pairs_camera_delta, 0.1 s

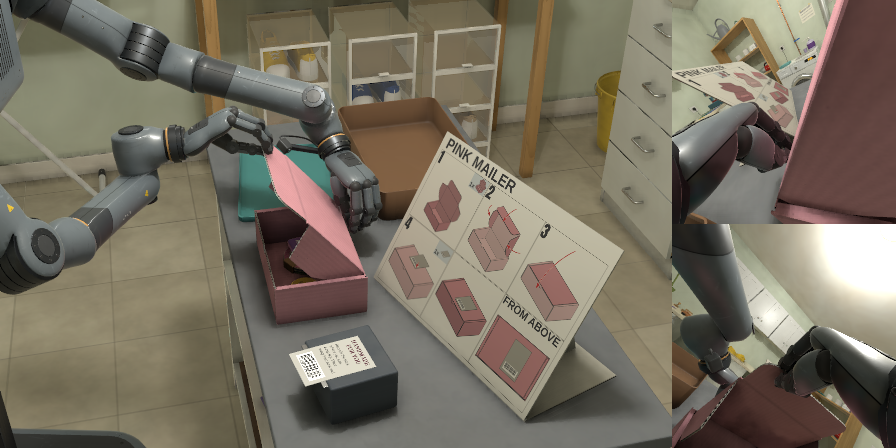R -128 -136 1632, 85 42 32, 52 -77 -37, 0, tips 16 40 124, 24 53 125, 6 54 124, -13 55 122. L 33 -1 1738, 8 97 23, -62 -13 78, 0, tips 17 -43 123, 24 -54 125, 6 -52 124, -13 -52 121. Base. Camera 1044, -1 -83 -56

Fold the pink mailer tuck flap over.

R: position x=+0 y=+0 z=+0 rotation rx=+1.5 ry=+4.2 rz=-6.2 grip=+1 thumb thumb_x=+5 thumb_y=+32 thumb_z=-16 index index_x=-2 index_y=-19 index_z=-9 middle middle_x=+0 middle_y=-8 middle_z=-4 ring ring_x=+1 ring_y=-7 ring_z=-3 | L: position x=+0 y=+0 z=+0 thumb thumb_x=+1 thumb_y=-2 thumb_z=-1 index index_x=+0 index_y=+1 index_z=-1 middle middle_x=+0 middle_y=+1 middle_z=+0 ring ring_x=-1 ring_y=-1 ring_z=+0 | base forward=+0 left=+0 turn_left=+0.0
